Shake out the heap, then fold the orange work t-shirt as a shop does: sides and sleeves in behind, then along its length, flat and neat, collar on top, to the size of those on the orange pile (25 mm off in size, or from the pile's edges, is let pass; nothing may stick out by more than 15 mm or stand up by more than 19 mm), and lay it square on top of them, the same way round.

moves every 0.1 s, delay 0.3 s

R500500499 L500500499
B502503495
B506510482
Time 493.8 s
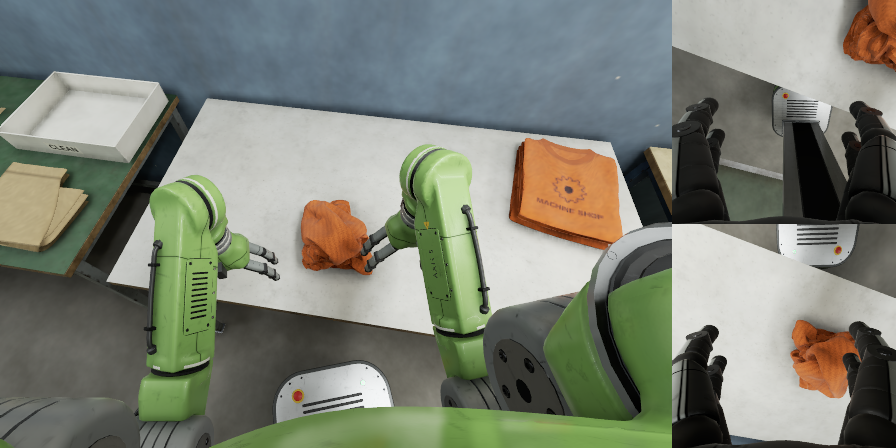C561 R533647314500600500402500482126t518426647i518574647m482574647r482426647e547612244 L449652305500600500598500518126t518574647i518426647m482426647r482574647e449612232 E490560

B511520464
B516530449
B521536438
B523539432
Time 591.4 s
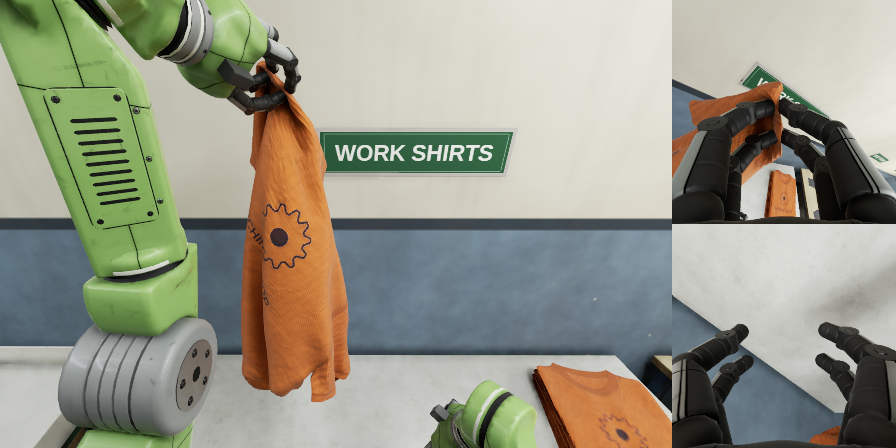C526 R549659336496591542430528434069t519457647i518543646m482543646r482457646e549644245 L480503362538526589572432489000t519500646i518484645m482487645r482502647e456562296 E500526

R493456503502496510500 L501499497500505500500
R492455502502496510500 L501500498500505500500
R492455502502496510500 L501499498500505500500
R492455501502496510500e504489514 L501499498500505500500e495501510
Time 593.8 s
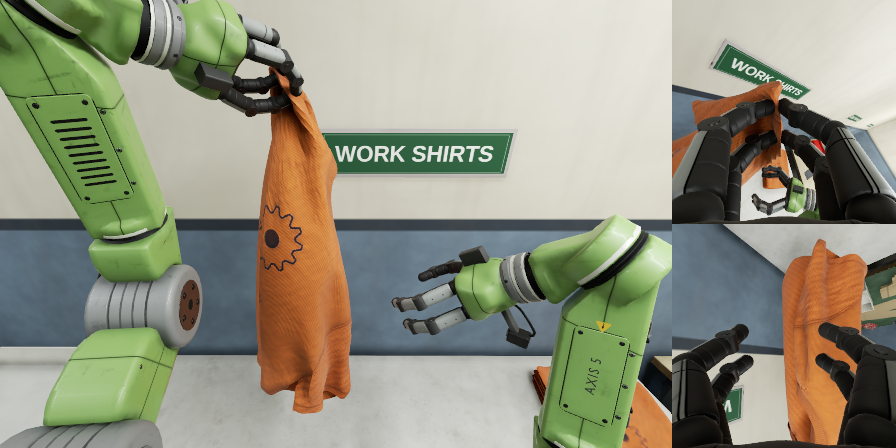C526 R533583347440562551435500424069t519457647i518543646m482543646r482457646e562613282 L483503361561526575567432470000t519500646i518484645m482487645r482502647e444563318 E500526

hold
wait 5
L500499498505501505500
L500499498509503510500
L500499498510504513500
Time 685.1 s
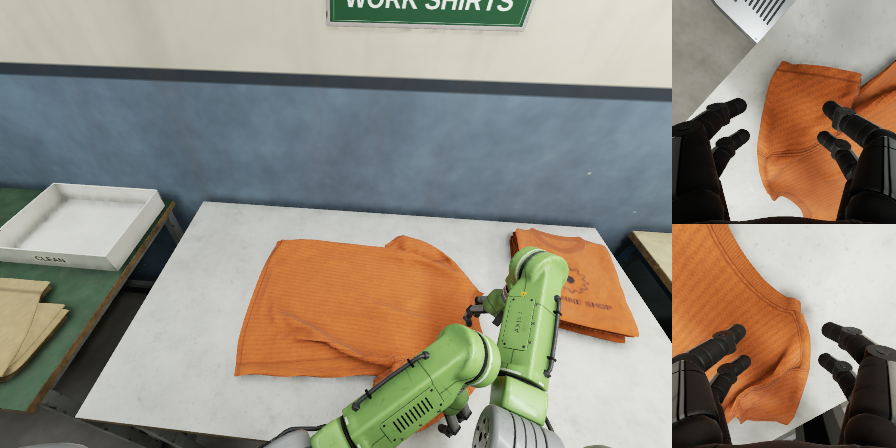C546 R594683333500600500567500425075t519454646i518546646m482546646r482454646e563632264 L549683294500600500434500575076t518546647i518454647m482454646r482546646e485636256 E500546

B504514487
hold
hold
hold
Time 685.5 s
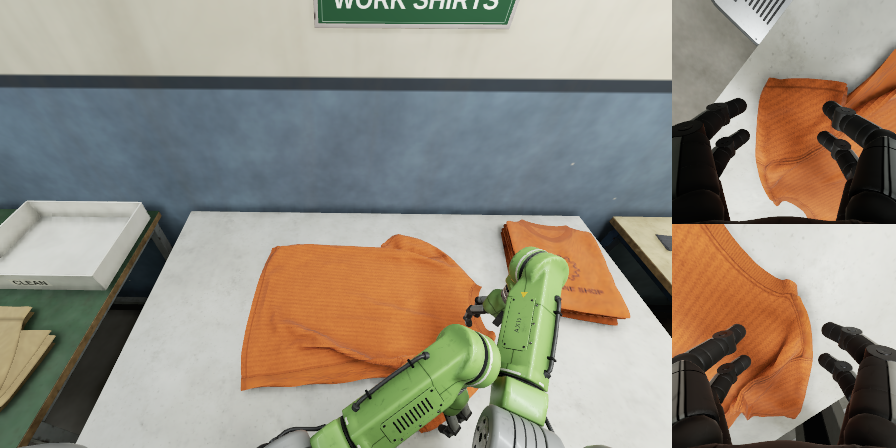C546 R595683333500600500567500425075t519454646i518546646m482546646r482454646e562632264 L549683294500600500434500575076t518546647i518454647m482454646r482546646e484637257 E500546

B500501499 E500507
E500528
E500553
E500569
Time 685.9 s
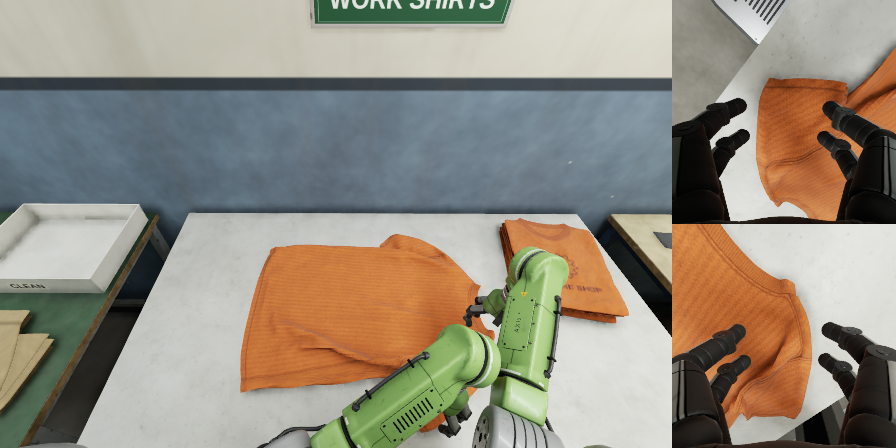C546 R594683333500600500567500425075t519454646i518546646m482546646r482454646e560632264 L548683294499600500434500575076t518546647i518454647m482454646r482546646e482636257 E500546

E500562
hold
hold
hold
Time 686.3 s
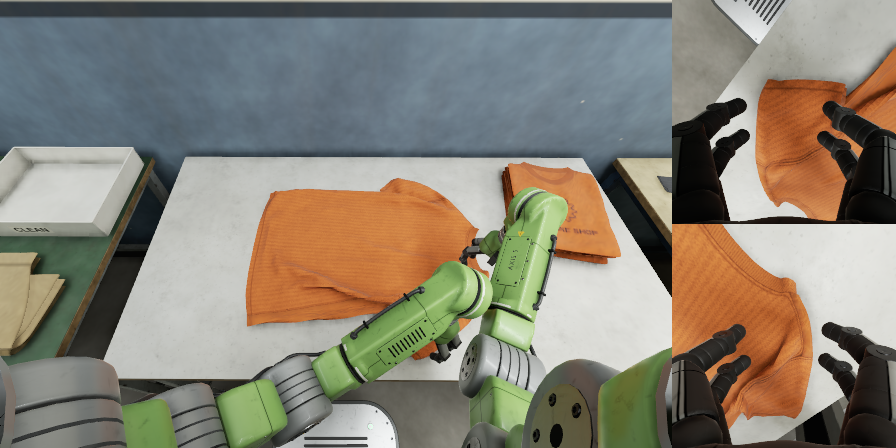C558 R594678336500600500567500425075t519454646i518546646m482546646r482454646e561627267 L548679297500600500434500575076t518546647i518454647m482454646r482546646e483632260 E500557

hold
hold
hold
hold
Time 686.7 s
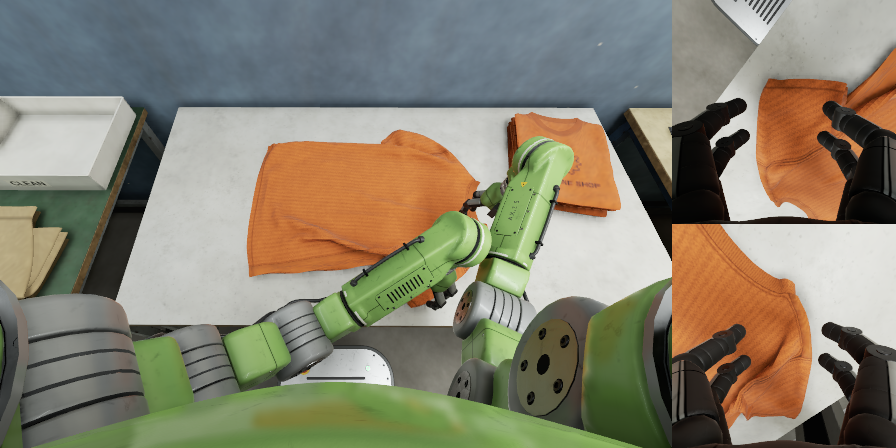C564 R594676338500600500567500425075t519454646i518546646m482546646r482454646e560625269 L548677298499600500434500575076t518546647i518454647m482454646r482546646e482630262 E500563

R491497492500504500500t500505500i500495500m500495500r500505500 L482496502500504500500t500495500i500505500m500505500r500495500
R483494484500508500500 L463492504500508500500
R477492480500509500500t500505500i500495500m500495500r500505500 L453491505500509500500t500495500i500505500m500505500r500495500
R476493480500509500500t500503500i500495500m500495500r500505500 L453491505500509500500t500496500i500505500m500505500r500495500
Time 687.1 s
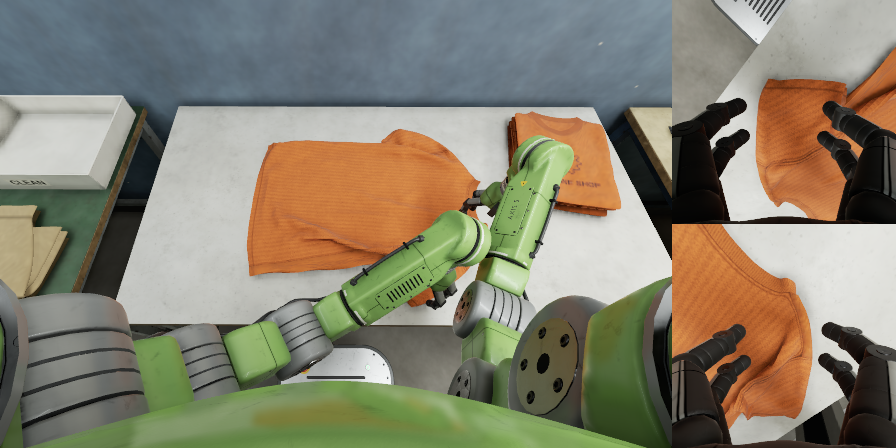C564 R594676337500600500566500425075t519455646i518546646m482546646r482454646e560625269 L548677298500600500434500575076t518546647i518454647m482454646r482546646e483630262 E500563

R477494481500510500500t500511499i500484498m500484498r500516498 L454491505500510500500t500488499i500517498m500517498r500483498
R479494481500510500500t500503500i500496500m500496500r500504500 L455491506500510501500t500497500i500505500m500505500r500495500
R480494481500510501500t500498500i500503500m500503500r500497500 L456491506500510501500t500502500i500496500m500497500r500503500
R479494481499509501500i500507501m500507501r500493501 L455492506500510501500m500492501r500508501
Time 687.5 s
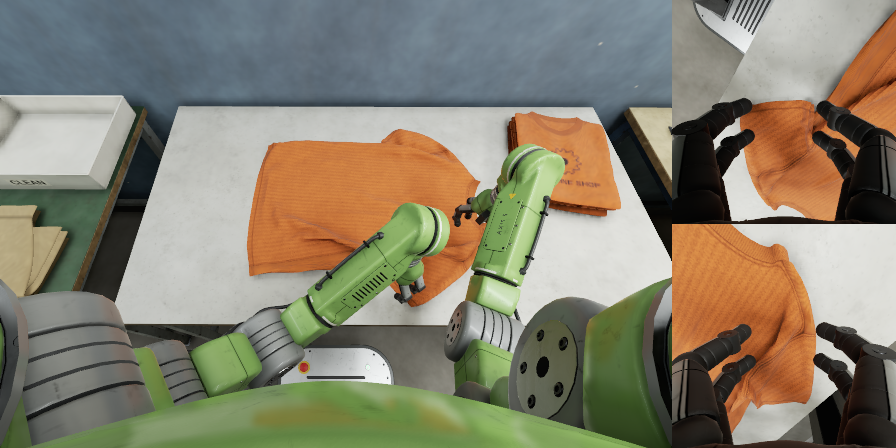C564 R585674330500600500556500417062t519461646i518539646m482539646r482461646e556627261 L530673301500600500444500583062t518539647i518461647m482461646r482539646e471632258 E500563

R479495481499509500500 L455493505500510501500i500495500
R479497480500510500500e495501489 L455495505501509501500e478490484
R479500479500510500500r500499500e492503478 L455499505501509501500e487493489
R479503478500509500500e495502486 L455504504500509501500e482496482
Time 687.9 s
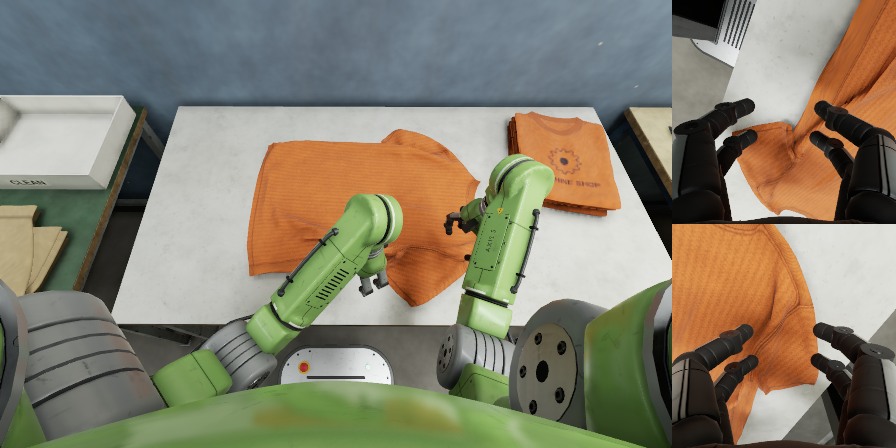C564 R576671322500600500544500410060t519462646i518538646m482538646r482462646e552627252 L511669304500600500457500590060t518538646i518462646m482462646r482538646e460631253 E500563

R480507477500508500500e493505475 L456508504500509500500
R481507477500508501500 L458509504500509500500
R480508476500509501500 L458509504501509501500
R500499499500500500500 L500500499500500500500
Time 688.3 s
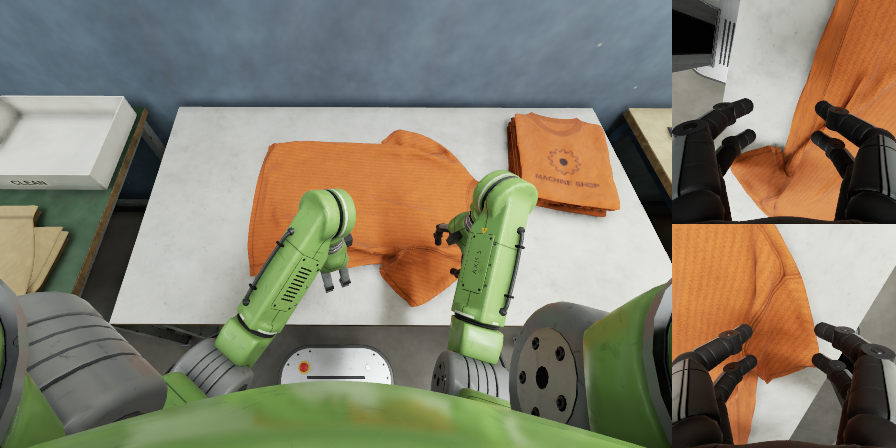C564 R568672314500600500531500405061t519461646i518538646m482539647r482461647e549630244 L493670306500600500469500595061t518538646i518461646m482461647r482539647e452630247 E500563

R508497508
hold
hold
hold
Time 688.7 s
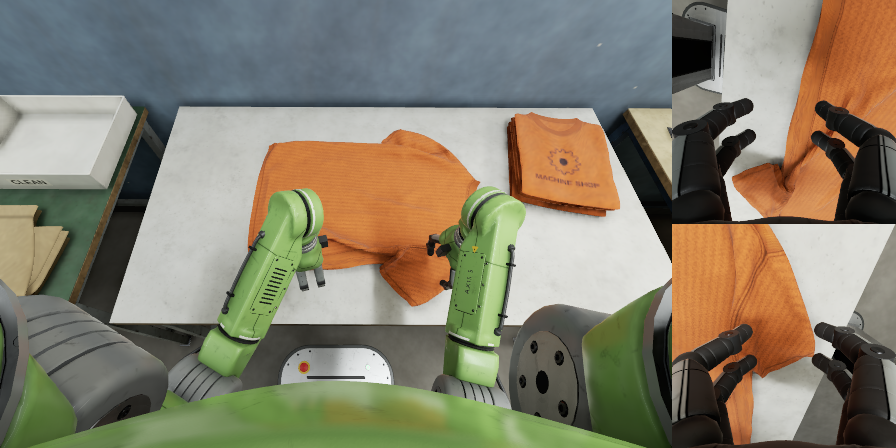C563 R565673311500600501526501403061t519461646i518539646m482539647r482461647e547631236 L486672307501600500475501597061t518538646i518461646m482461647r482539647e449630242 E500563

R499499498500501500500 L497499499
R496500495500507500500 L488501499500503500500
R492502493500513500500 L478504500500505500500
R490503491500516500500 L473506501501506500500
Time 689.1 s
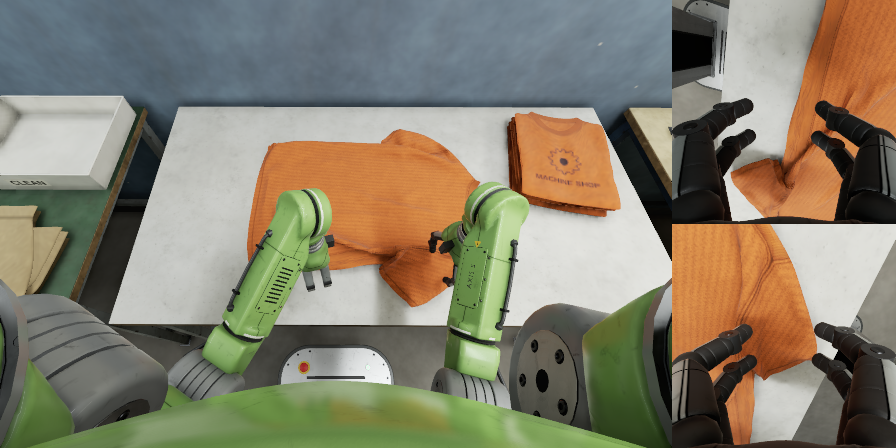C564 R565674310500600500526500404061t519461646i518539646m482539647r482461647e547630237 L486672307501600500474501597061t518538646i518461646m482461647r482539647e449630242 E500563

R490503491500516500500 L472505502501507500500
R489503489500516500500 L472506502501507501500
R488504488500516500500 L471506502501507501500
R487506485500514500500e500508484 L470508502500506501500e500499494
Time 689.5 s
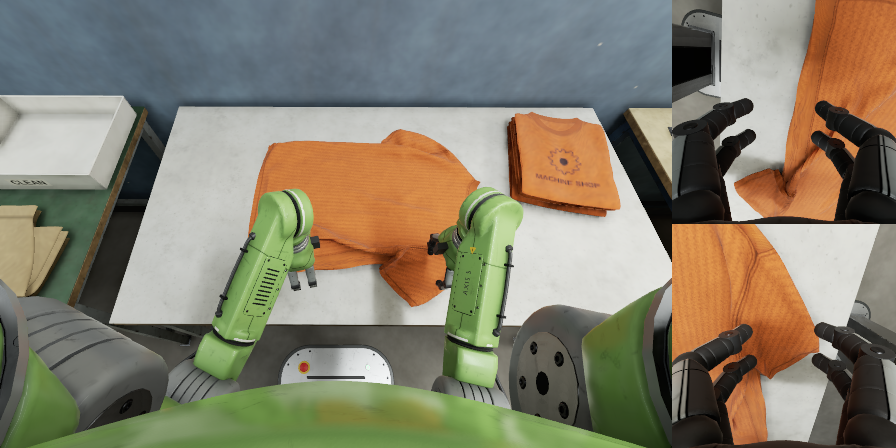C564 R562674308500600500508500400061t519461646i518539646m482539647r482461647e547631235 L478674308501600500481500598061t518538646i518461646m482461647r482539647e448630240 E500563

R486507482500511500500e500506481 L469508503500506501500e501498497
R484508480500509500500 L468509503500505501500
R482509479500509501500 L468509503501505500500
R482510477500510501500 L468510502500505500500
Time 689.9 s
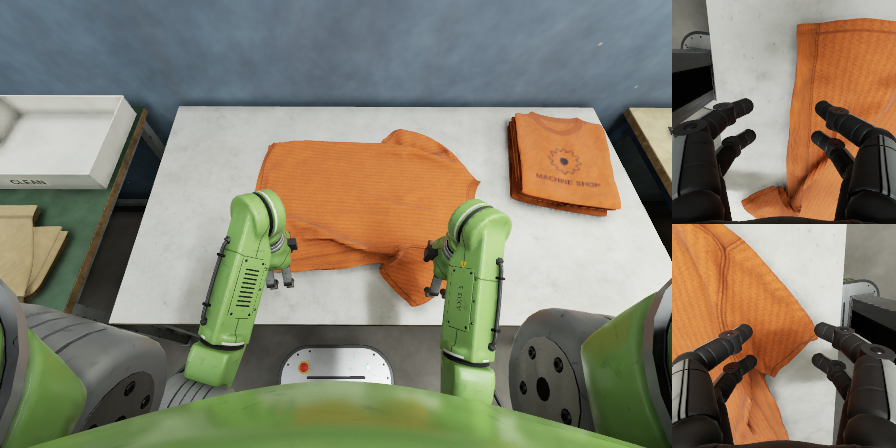C564 R557676302501600500487500401061t519461646i518539646m482539647r482461647e547632230 L466676309501600500490500600061t518538646i518461646m482461647r482539647e448628236 E500563

R484509479500509500500 L470509502500506501500
R490506486500506500500 L480505501
hold
L499500500
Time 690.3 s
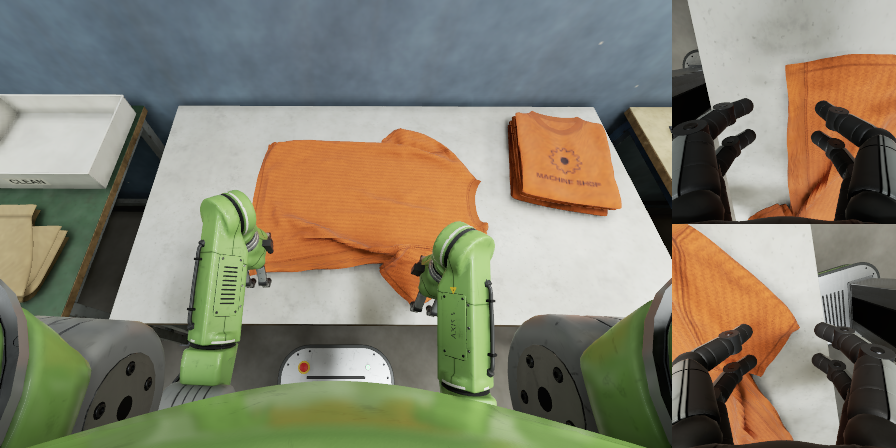C564 R550679294500600501473501404061t519461646i518539646m482539647r482461647e548633220 L452680310501600500498500600061t518538646i518461646m482461647r482539647e450628234 E500563

hold
hold
hold
R500500500 L501500500
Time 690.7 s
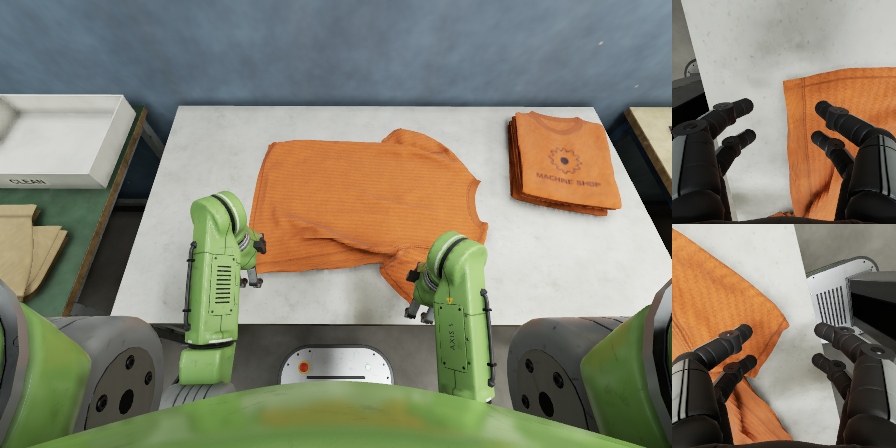C564 R548680291500600501470501405061t519461646i518539646m482539647r482461647e549633216 L449681311500600500500500600061t518538646i518461646m482461647r482539647e450628234 E500563

R500501501 L501500501
hold
hold
hold
R500508499500503500500 L500509499
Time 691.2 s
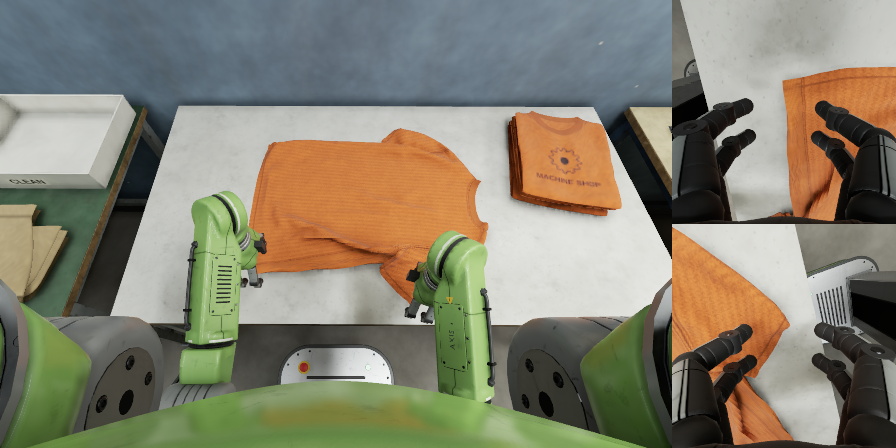C564 R548681292500600501470501405061t519461646i518539646m482539647r482461647e549633216 L449681311500600500500500600061t518538646i518461646m482461647r482539647e450629235 E500563

R500517499500507500500 L500517499
R500522499499509500500 L500521499
R500521500500509501500 L499521499
R500521500500508501500 L499522499
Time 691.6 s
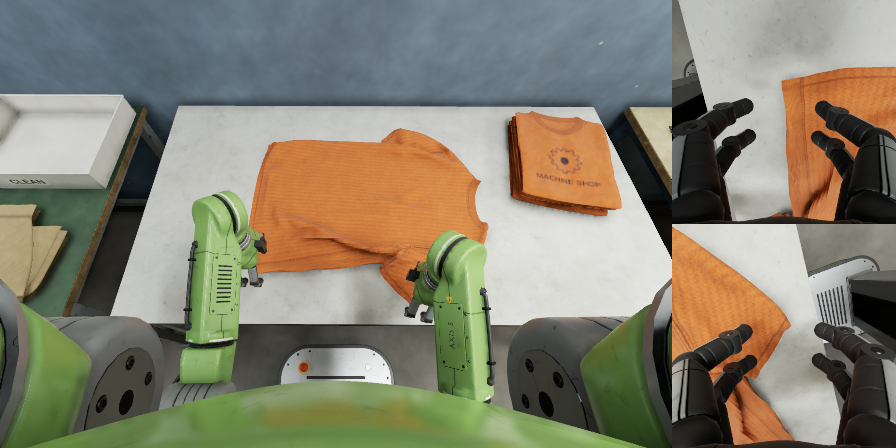C564 R548682292500600501469501405061t519461646i518539646m482539647r482461647e549633216 L449682311500600500500500600061t518538646i518461646m482461647r482539647e450629235 E500563

R500520499500508500500 L499521499
R499516499 L500516499
R500511499 L500510499
R500508500 L500508499
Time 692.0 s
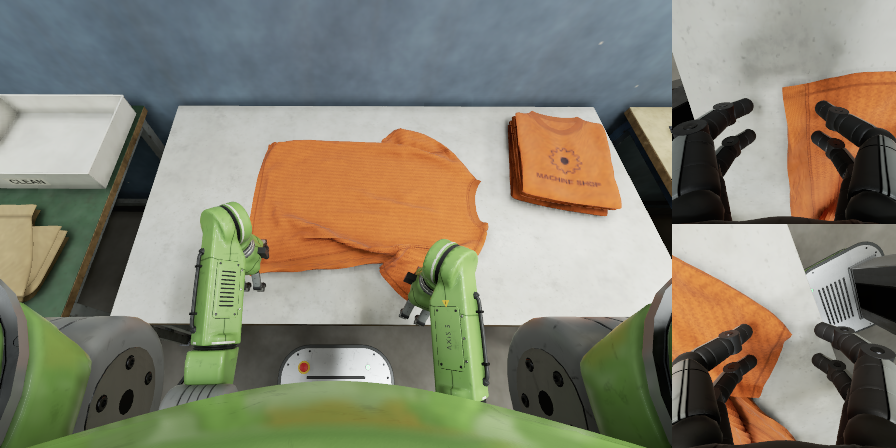C564 R548691292500600500457500410061t519461646i518539646m482539647r482461647e549635215 L449691311500600500500500600061t518538646i518461646m482461647r482539647e450632234 E500563

R500507499 L500508499
R500504499
R500503499
hold
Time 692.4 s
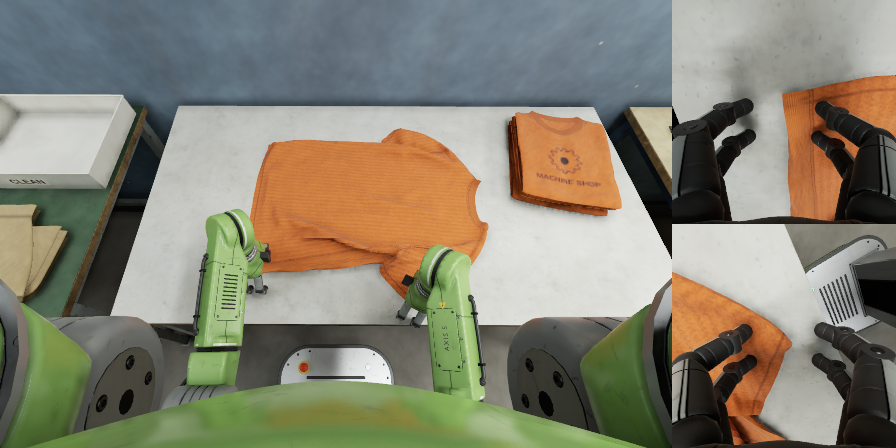C564 R548697292500600500453500412061t519461646i518539646m482539647r482461647e549636215 L449697310500600500500500600061t518538646i518461646m482461647r482539647e450633234 E500563

Lt501501500
Rt500503500i500497500m500497500r500503501 Lt501497500i500503500m500503500r500497500
Rt500505500i500495500m500495500r500505501 Lt500495500i500505500m500505500r500495500
hold
Rt500505500i500495500m500495500r500505500 Lt500495500i500505500m500505500r500495500
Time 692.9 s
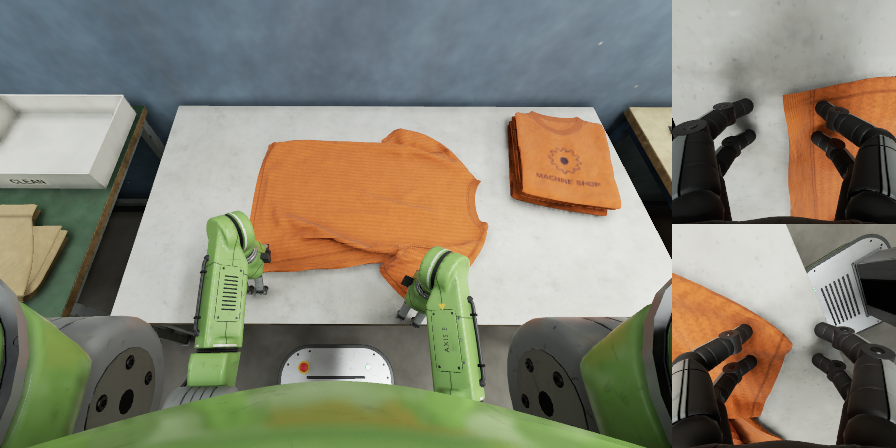C563 R548697292500600501453501411061t519461646i518539646m482539647r482461646e549636215 L449697311500600501500499600061t519539646i518461646m482461647r482539646e450633234 E500563

Rt500505500i500495500m500495500r500505500 Lt500495500i500505500m500505500r500495501
Rt500505500i500495500m500495500r500505500 Li500505500m500505500
Rt500505500i500495500m500495500r500505500 Lt500495500i500505500m500505500r500496500
Rt500504500i500495500m500495500 Lt500495500i500505500m500505500r500495500
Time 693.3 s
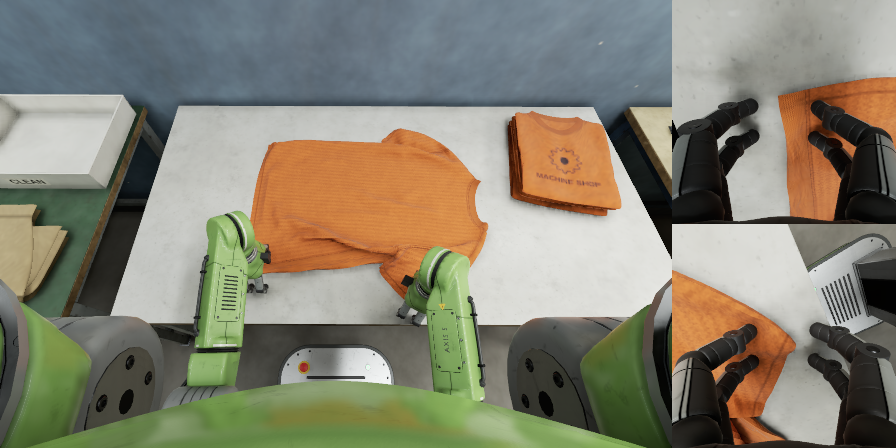C564 R548697292500600501453501412050t519467646i518533647m482533647r482464646e549636215 L449697311500600501500499600050t518533646i518467647m482466647r482535646e450633234 E500563

Rt500504500i500495500m500495500r500504501 Li500505500m500505500
Rt500504500i500495500m500495500r500504501 Lt500495500i500505500m500505500r500496500
Rt500504500i500495500m500495500r500504500 Li500505500m500505500r500496500
Rt500504500i500495500m500495500r500505500 Lt500496500i500505500m500505500r500496500
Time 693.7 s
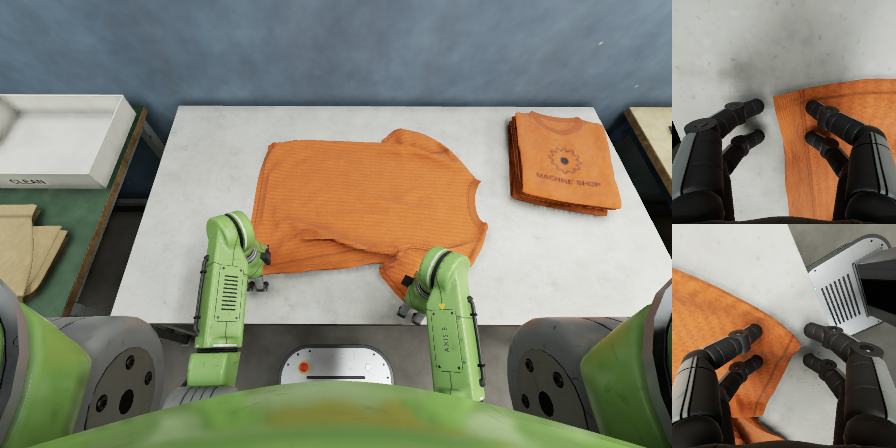C564 R548697292500600501453501411039t519472646i518527647m482528647r482469646e549636215 L449697311500600501500499600039t518528646i518473647m482472647r482531646e450633234 E500563

Rt500504500i500495500m500495500 Lt500496500i500505500m500505500r500496500
Rt500504500i500495500m500495500r500504500 Lt500496500i500505500m500505500r500496500
Rt500504500i500495500m500495500r500504500 Lt500496500i500505500m500505500r500496500
Rt500504501i500495500m500495500 Lt500496500i500505500m500505500r500496500
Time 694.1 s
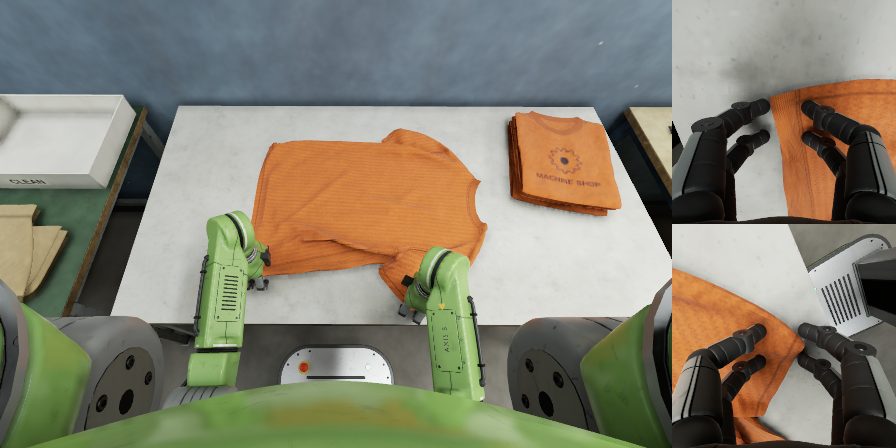C564 R548697292500600501453501411029t519476646i518521647m482522647r482472646e549636215 L449697311500600501500499600029t518524646i518479647m482478647r482527646e450633234 E500563

Rt500504501i500495500m500495500r500504501 Lt500496500i500505500m500505500r500496501
Rt500504500i500495500m500495500 Lt500496500i500505500m500505500
Rt500505500i500495500m500495500r500504501 Lt500496500i500505500m500505500r500496500
R499503498499501501500t500505500i500495500m500495500r500505500 Lt500496500i500505500m500505500r500495500
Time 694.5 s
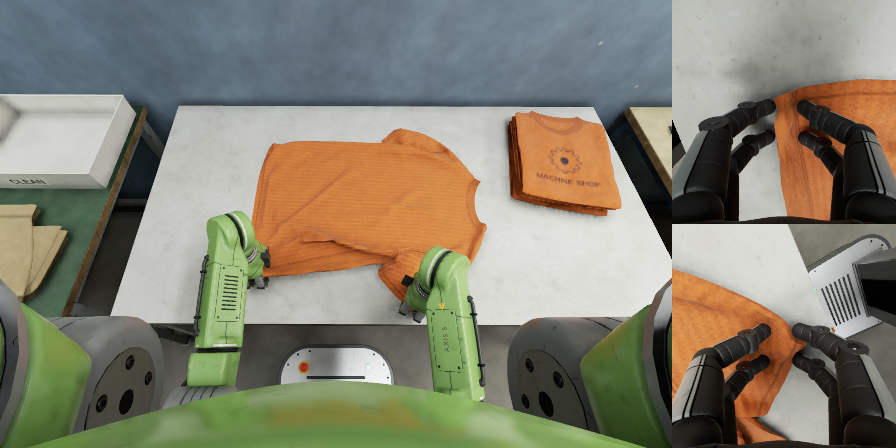C564 R549697292500600501454501411019t519480647i518515647m482516647r482476646e549636215 L449697311500600501500499600019t518519646i518484647m482484647r482523646e450633234 E500563

Rt500505500i500495500m500495500r500505500 Lt500496500i500505500m500505500
Rt500505500i500495500m500494500r500505500 Lt500496501i500505500m500505500r500496501
Rt500504500i500495500m500494500r500504500 Lt500496501i500506500m500506500r500496501
Rt500504500i500494499m500494499r500504500 Lt500495500i500506499m500506499r500495500
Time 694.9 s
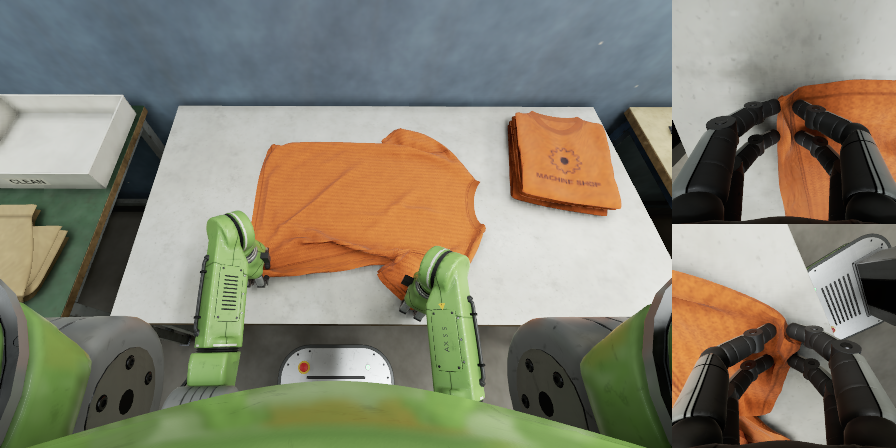C564 R548697292500600501453501412007t519486646i518510647m482510647r482481646e549636215 L449697311500600501500499600009t518515646i518490647m482489647r482519646e450633234 E500563

Rt499500500i500493499m500494499r500504500 Lt500494499i500507499m500506499r500494499
Rr500504500 Lt500499500i500507499m500506500r500494500
Ri500498499m500496500r500505500 Li500503499r500495500
Rt500501500 Lt500499499m500504499r500494500
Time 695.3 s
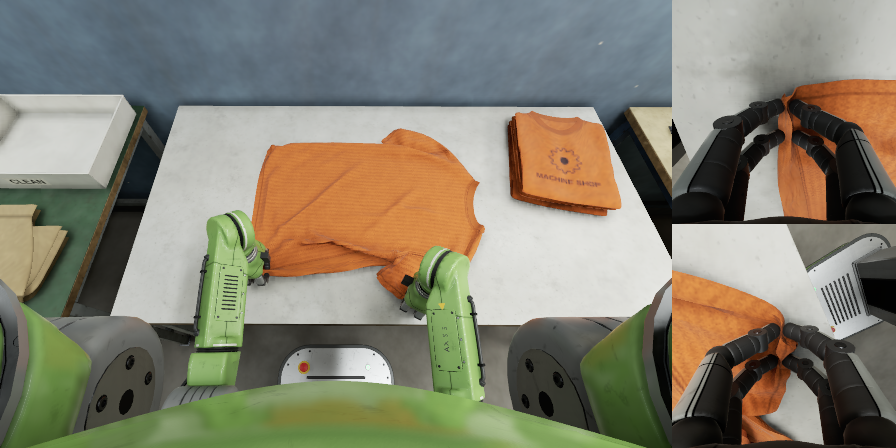C564 R548697292500600501453501412001t519489647i518507648m482504647r482485646e549636215 L449697311500600501500499600003t518512647i518493648m482495647r482515647e450633234 E500563

Rt500507498i500488495m500490495r500509497 L500504499t500492497i500512495m500510495r500490496
Rt500519491i500471483m500473482r500527486 Lt500480490i500530483m500527483r500473486
Rt500529482i500458468m500460467r500541473 Lt500469482i500542468m500541468r500459472
Rt500532479i500454462m500457462r500544468 Lt500466478i500546461m500545462r500455467
Rm500457463r500544469 Lm500544462
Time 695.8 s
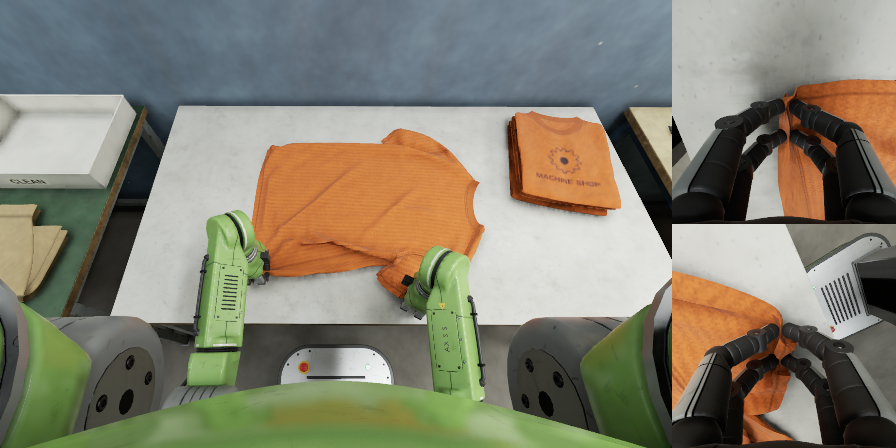C563 R548697292500600501453501412001t518489647i518506648m482503648r482486647e549636215 L449697311500600501500499600001t518512647i518494648m482497648r482513648e450633234 E500563

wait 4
R502498497496499498500 L499498498
R503492496492498496500 L499494498
R504488497491497496500 L499490499
R505487498491497496500 L500489498
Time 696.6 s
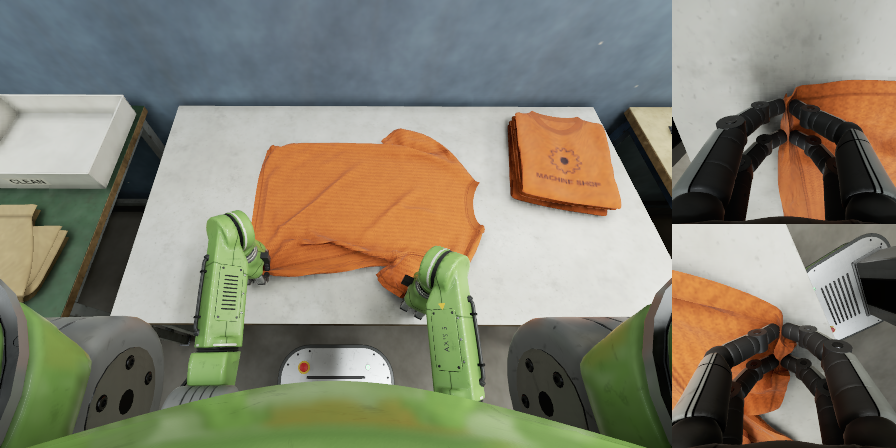C564 R548697292500600500453500412000t518489646i518505647m482502647r482487646e549636215 L449697311500600501500499600000t518511647i518495648m482497647r482513647e450633234 E500563

R507491495492496496500 L499492498
R510496492493494497500 L499496498
R511499489493493497500
R512500489493493497500 L499499498
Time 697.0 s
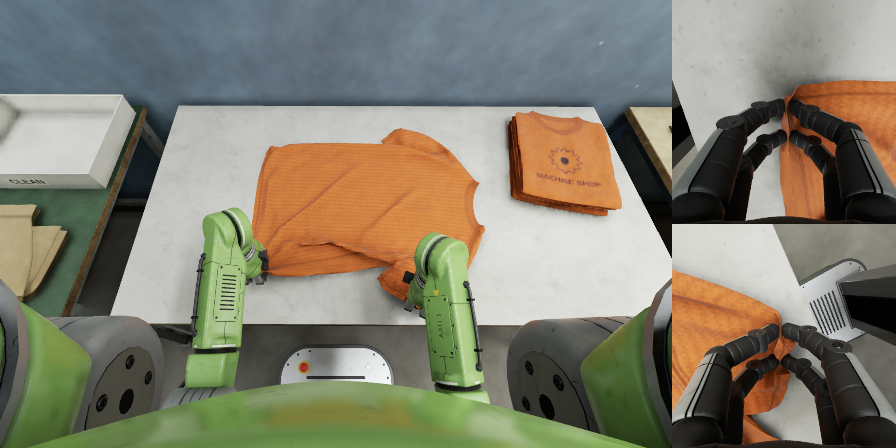C564 R551692290507599488456492410000t518489646i518505647m482502647r482487646e550636220 L448693310500600500500500600000t518511647i518495648m482497647r482513647e450632233 E500563

R512500490493493496500 L499499498
R512500491493493496500 L499499498
R511500490493492497500 L499500498
R511500490494493497500 L499500498
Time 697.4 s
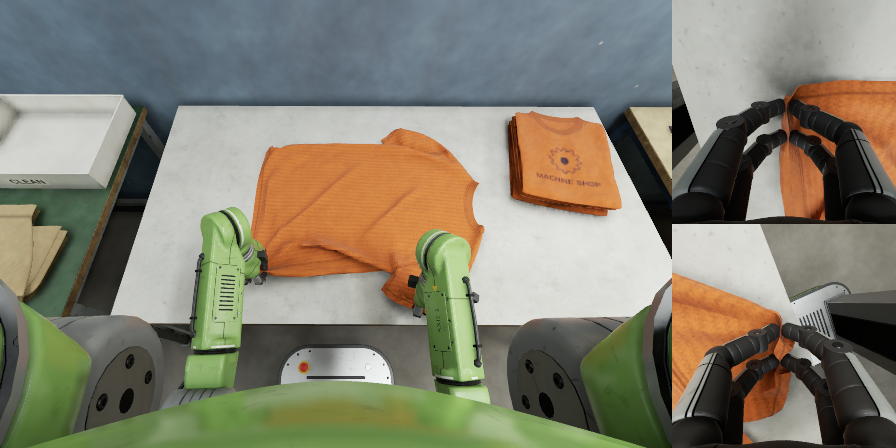C564 R556692286512597479465485408000t519489646i518505647m482502647r482487646e549635222 L448692309500600500500500600000t518511647i518495648m482497647r482513647e450632233 E500563

R507500493496496498500
hold
L500500499
hold
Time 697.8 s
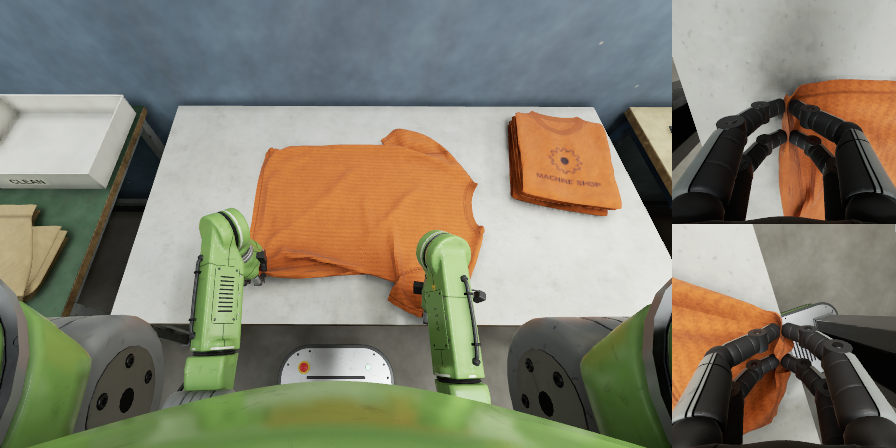C564 R560692282519594472473478406000t519489646i518505647m482502647r482487646e549633222 L448692309500600500500500600000t518511647i518495648m482497647r482513647e450632232 E500563

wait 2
R500491501 L500496500499500500500
R500482503 L500492501498500500500
R500478506e500486505 L500491503498500500500e500499505
R500479508500499500500e500491505 L500491504498500500500e500497510
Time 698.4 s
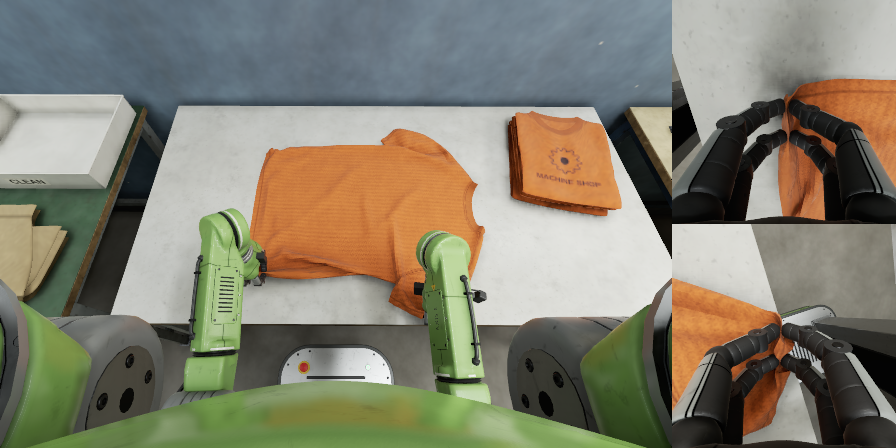C564 R560692282519594471473477406000t519490646i518505647m482502647r482487646e549633223 L448692309500600500500500600000t518511647i518495648m482497647r482513647e450632232 E500563

R500480511 L500492506497500500500
R500481515500499501500 L500492506497500500500
R501481518 L500492508497500500500
R500482520500499501500 L500492509497500500500
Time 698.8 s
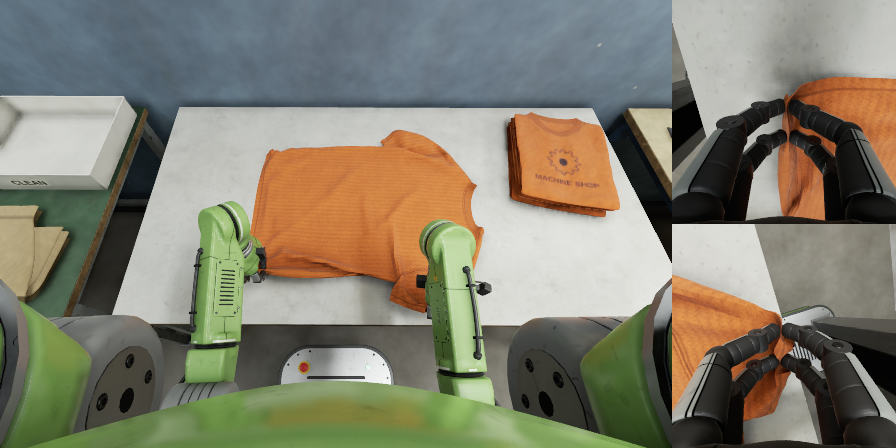C564 R561684285520594472474478406000t519490646i518505647m482502647r482487646e549630225 L448690310500600497500503600000t518511647i518495648m482497647r482513647e450632235 E500563

R500483523500499501500 L500493511497500500500
R500484525500498501500i500454462 L500494511498500500500
R500486527501498501500 L500495512498500500500
R500487529501498501500 L500495513497500500500
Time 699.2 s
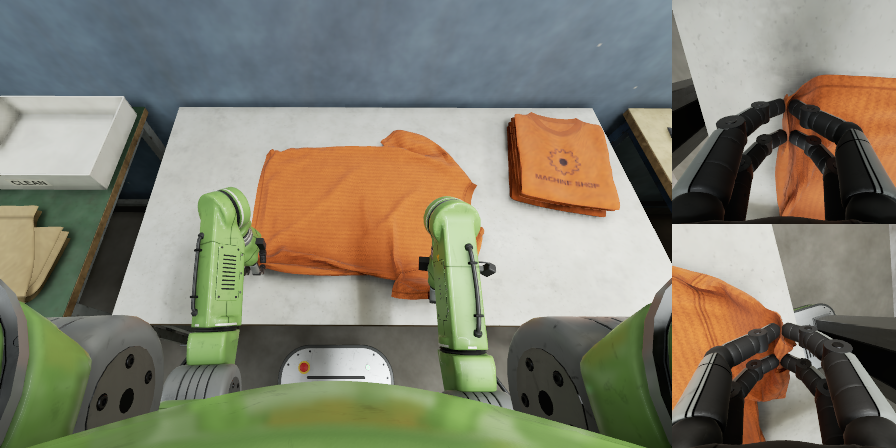C564 R561676292519594472476477406000t519490646i518505648m482502647r482487646e549626232 L448687313500600492500508600000t518511647i518495648m482497647r482513647e450631241 E500563

R500489531501499502500 L500495514497500500500
R500490533501498502500 L500496515498500500500
R500492534501498502500 L500497515498500500500
R500494535501498502500 L500497515498500500500
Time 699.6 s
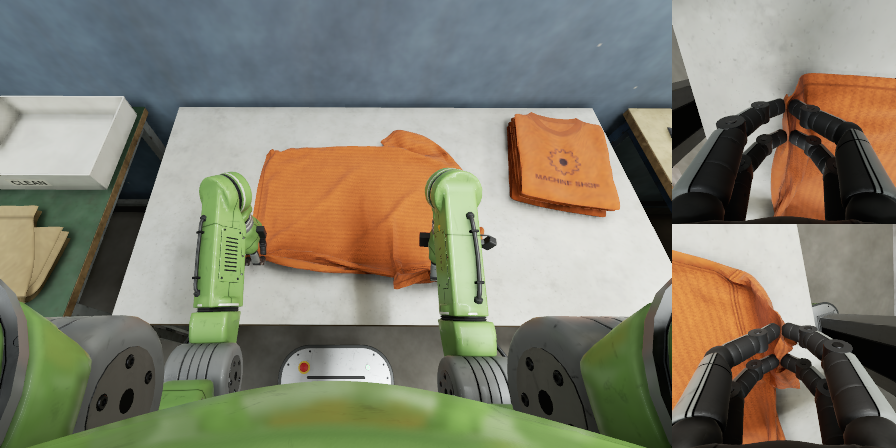C564 R561671304518595473478477405000t519490646i518505648m482502647r482487646e549620243 L448685319500599488500512599000t518511647i518495648m482497647r482513647e450630248 E500563

R500496535501498502500 L500498515498500500500
R500497536501497502500 L500499515497500500500
R501499536502497502500 L500500516
R501501536502497502500 L500500516498500500500
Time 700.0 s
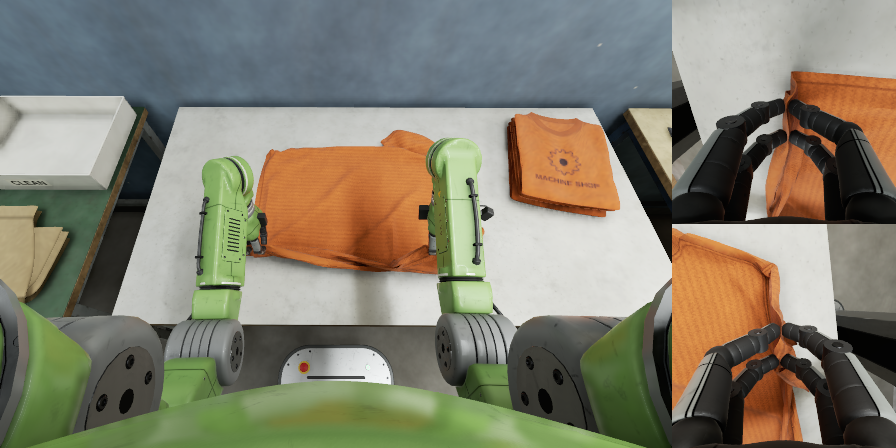C564 R561668319516595474481477405000t519490646i518505648m482502647r482487646e549617257 L448684325500599485500515599000t518511647i518495648m482497647r482513647e450628257 E500563

R500503535502497502500 L500501516498500500500
R500505535502497502500 L500501515498500500500
R500507534502496503500 L500503515498500500500
R500509533501496503500 L500503515498500500500
